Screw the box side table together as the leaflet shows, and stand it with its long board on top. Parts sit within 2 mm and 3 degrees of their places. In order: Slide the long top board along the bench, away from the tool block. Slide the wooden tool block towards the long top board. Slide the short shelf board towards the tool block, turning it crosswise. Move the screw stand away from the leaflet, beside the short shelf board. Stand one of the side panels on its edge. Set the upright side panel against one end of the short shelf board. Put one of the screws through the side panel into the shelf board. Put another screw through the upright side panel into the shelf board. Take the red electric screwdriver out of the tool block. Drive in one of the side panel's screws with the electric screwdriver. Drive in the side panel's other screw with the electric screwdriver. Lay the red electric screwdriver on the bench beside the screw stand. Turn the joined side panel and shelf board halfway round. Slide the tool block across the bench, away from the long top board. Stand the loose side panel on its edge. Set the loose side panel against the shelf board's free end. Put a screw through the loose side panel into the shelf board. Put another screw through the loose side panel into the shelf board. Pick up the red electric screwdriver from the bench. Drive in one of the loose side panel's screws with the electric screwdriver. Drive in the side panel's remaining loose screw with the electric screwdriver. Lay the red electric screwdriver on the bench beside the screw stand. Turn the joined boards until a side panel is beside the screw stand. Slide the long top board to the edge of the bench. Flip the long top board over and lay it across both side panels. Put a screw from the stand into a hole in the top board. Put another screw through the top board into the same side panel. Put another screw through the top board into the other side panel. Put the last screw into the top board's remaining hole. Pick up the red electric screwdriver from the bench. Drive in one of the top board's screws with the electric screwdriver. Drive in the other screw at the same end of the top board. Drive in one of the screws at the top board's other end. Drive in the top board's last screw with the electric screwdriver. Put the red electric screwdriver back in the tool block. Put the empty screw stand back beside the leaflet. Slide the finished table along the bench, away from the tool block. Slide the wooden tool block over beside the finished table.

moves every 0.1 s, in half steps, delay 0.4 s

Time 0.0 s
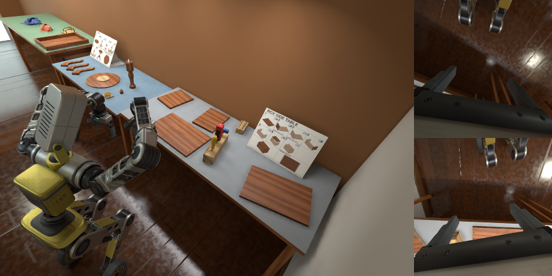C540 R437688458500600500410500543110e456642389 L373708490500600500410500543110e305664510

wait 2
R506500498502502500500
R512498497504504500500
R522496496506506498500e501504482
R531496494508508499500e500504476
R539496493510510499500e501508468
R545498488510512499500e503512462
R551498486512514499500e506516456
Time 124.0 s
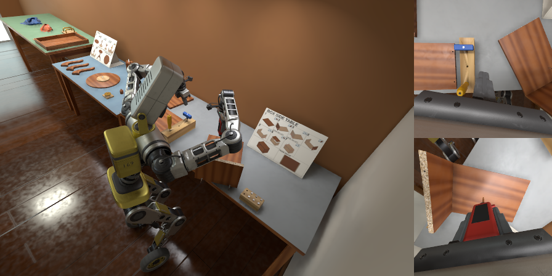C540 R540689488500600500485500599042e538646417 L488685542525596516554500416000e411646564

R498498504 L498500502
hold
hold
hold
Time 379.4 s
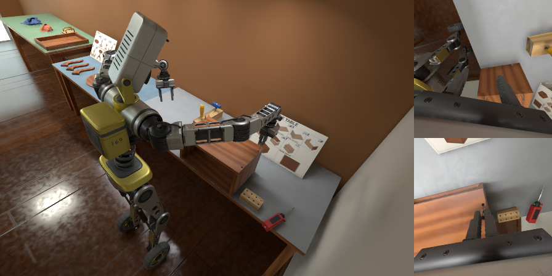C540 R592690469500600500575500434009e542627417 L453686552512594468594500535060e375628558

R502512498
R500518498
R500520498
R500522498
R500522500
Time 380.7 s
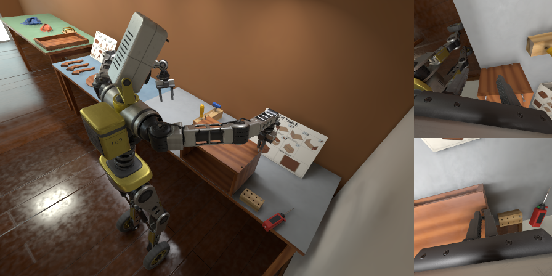C540 R592698468501600500575500434010e542630418 L453686552513594468594500535060e375628558

hold
R500488500
R500474496
R500458478502498502500
R502452454502496502500
R506480430504496500500
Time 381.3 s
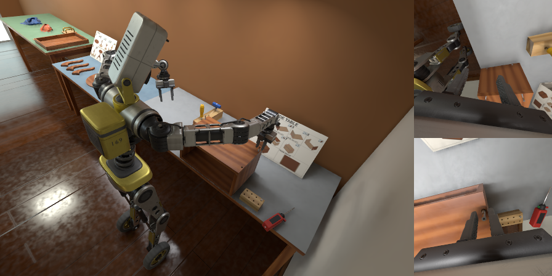C540 R592699468500600500575500434023e542630417 L453686552512594468594500535060e375628558

R507520414e499498420
R507554412502500502500
R508568420
R508578424500500500500
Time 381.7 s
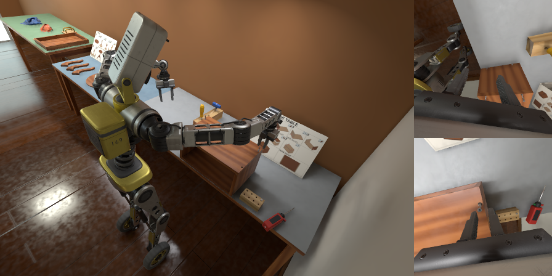C540 R592690462500600501576501435023e542626407 L453686552512594468594500535060e375628558

R508582428
R506584432500502498500
R505584434
R508584432498502500500
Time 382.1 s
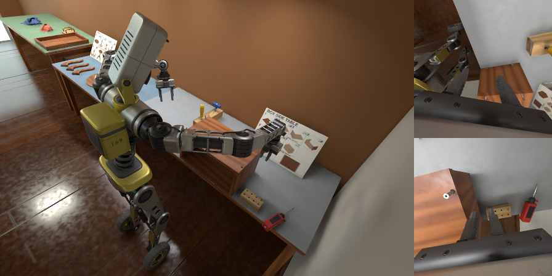C540 R594702444499600503576502435023e542631394 L453686552512594468594500535060e375629558

R508584432
R506584432496500500500
R503576434
R503546458
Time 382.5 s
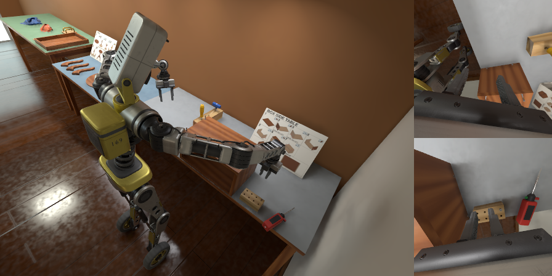C540 R595720429500600503576502435023e540638389 L453686552513594468594500535060e375628558

R501516486
R500500502
R500498500498500500500
hold
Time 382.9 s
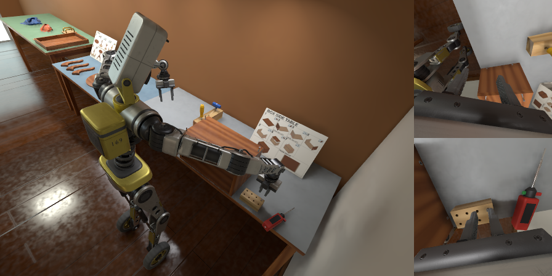C540 R596737415500600500576500435023e540645388 L453686552512594468594500535060e375629558

R500502500
R500516500
R500530500
R500538500
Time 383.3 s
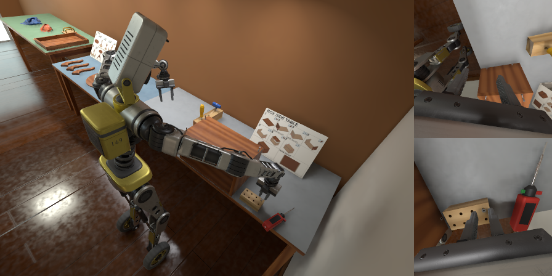C540 R596737414500600500576500435023e540645389 L453686552512594468594500535060e375629558

R500536500
R500522500
hold
hold
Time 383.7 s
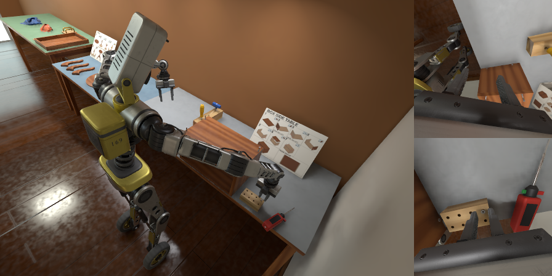C540 R596741414500600500576500435023e540649391 L453686552512594468594500535060e375629558

R500502500500500500497
hold
R500504500500500500497
hold
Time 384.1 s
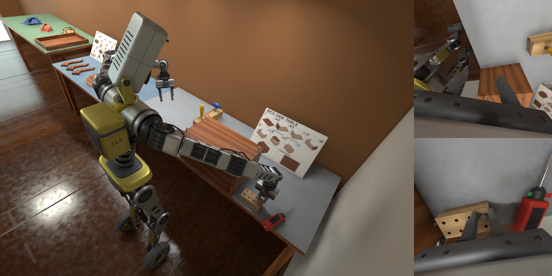C540 R596745414500600500576500435023e539651393 L453686552513594468594500535060e375628558

R500502500500500500497
hold
R500504500500500500497
hold
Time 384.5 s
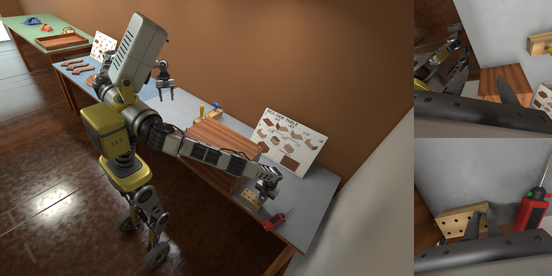C540 R596745414500600500576500434016e539651393 L453686552513594468594500535060e375628558

R498504500500500500497
hold
R500502500
hold
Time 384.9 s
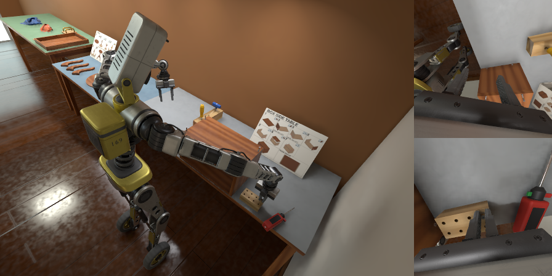C540 R596745414500600500575500434010e539651393 L453686552513594468594500535060e375629558

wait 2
R500484500
R500460500
R498434502e501450468
R494416505
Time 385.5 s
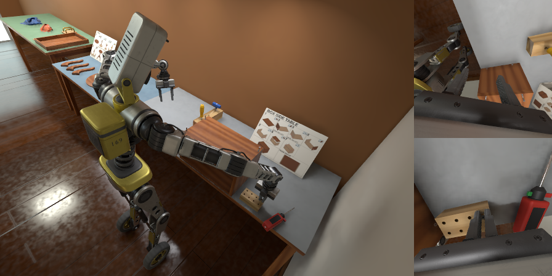C540 R596745414500600500575500434009e539650393 L453686552513594468594500535060e375629558

R477408516
R462410527
R453410530
R451408532
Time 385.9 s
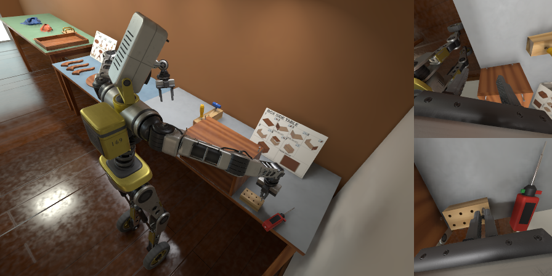C540 R596735414500600500575500434009e540645389 L453685552512594468594500535060e375628558

R451408532
R451410532
R449412532
R445416534
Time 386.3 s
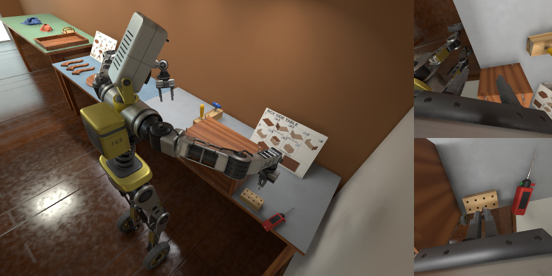C540 R586713421501600500575500434009e536633375 L453686552512594468594500535060e375628558

R436430541
R432452545
R447488538
R468518523e503494508
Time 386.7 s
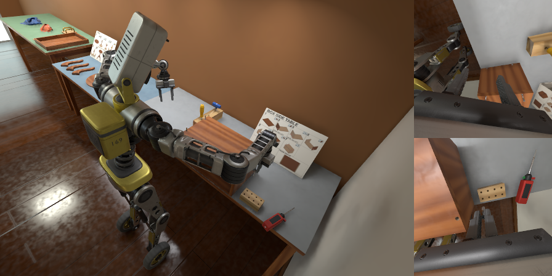C540 R575693428501600500575500434009e533630370 L453686552512594468594500535060e375628558

R487524511
hold
hold
hold
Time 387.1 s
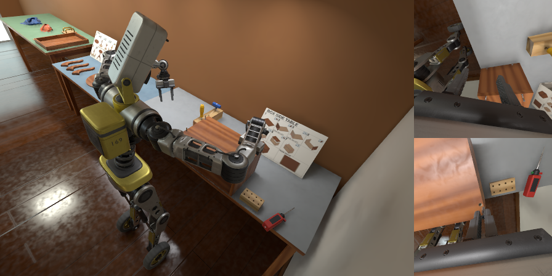C540 R564689436500600500575500434009e533629371 L453686552512594468594500535060e375628558

R498506498
R498512498
R498518498
R500520500
R500522500
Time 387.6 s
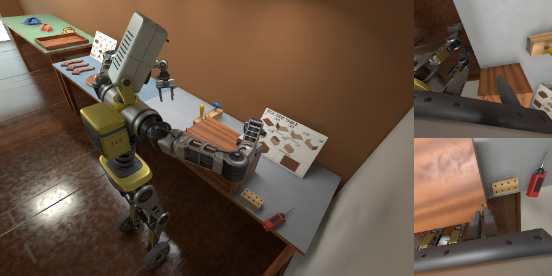C540 R564691436500600500575500434009e533629371 L453686552512594468594500535060e375628558

R500522500
R500520500
R500516500
R500510502
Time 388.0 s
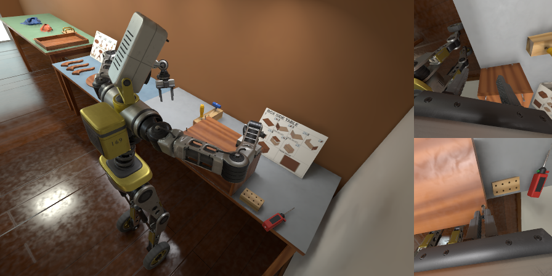C540 R564694436500600500575500434009e533629371 L453686552512594468594500535060e375628558

R500504500500502500514
hold
R500504498500500500500
hold
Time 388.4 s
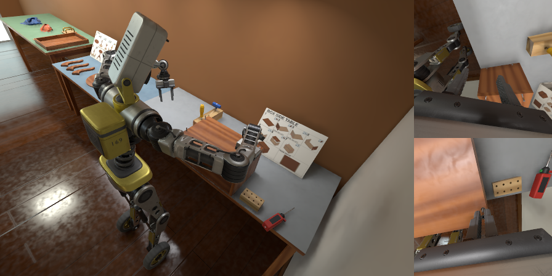C540 R564698436500600500575500434009e534630372 L453686552512594468594500535060e375628558

hold
hold
R502488500
R502476498502500500505
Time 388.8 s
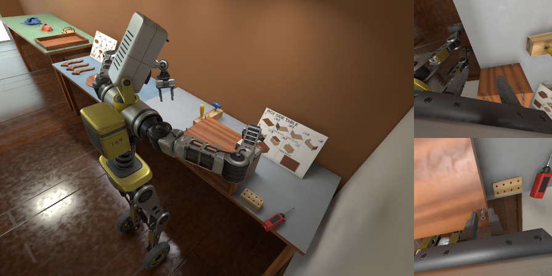C540 R564699436500600500575500434023e534630372 L453686552512594468594500535060e375628558

R511460483512502497500
R521450464525504494510
R536458449541512487500
R549478442552518482511
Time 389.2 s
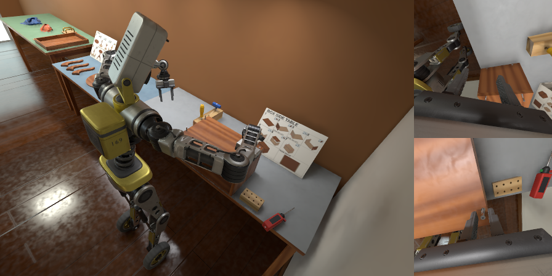C540 R564697436500600500575500434025e533630371 L453686552512594468594500535060e375628558

R559500443552524474500e416544419
R563514445549528470510e419546435
R561530445543532463500e424544450
R559544441537532459509e425538458
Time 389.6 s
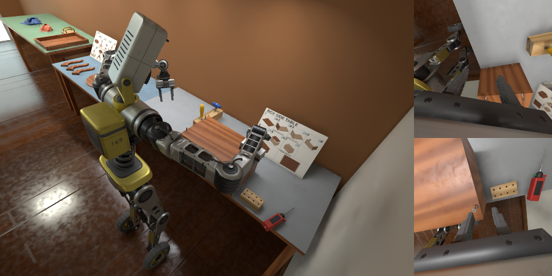C540 R570689428508597522571510431049e521635354 L453686552513594468594500535060e375628558

R554554432532530454500e430538468
R546554427526526452500e436542477
R529546434520520457500
R519538443513514463500e454548494
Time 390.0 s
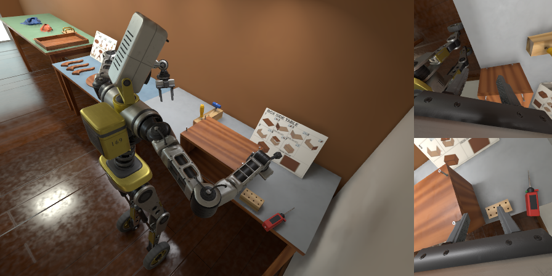C540 R581691417533582547561520423059e508642345 L453685552513594468594500535060e375628558

R516530447511512467500e443586509
R512528449508510471503e431622531
R505526458506506474500e432632553
R501526468504502474500e445616564
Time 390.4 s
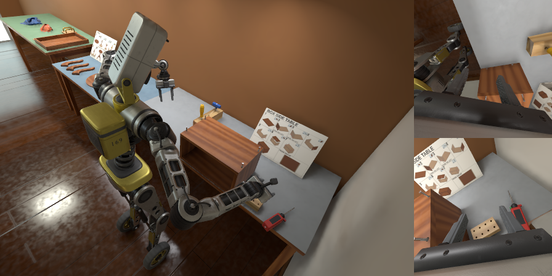C540 R591703401567553551552516416068e492653339 L453686552512594468594500535060e375628558

R500524470506500476500e463582555
R501522468506500476500e481542533
R499522468504500476500e495512512
R497522468504500476500e502502502
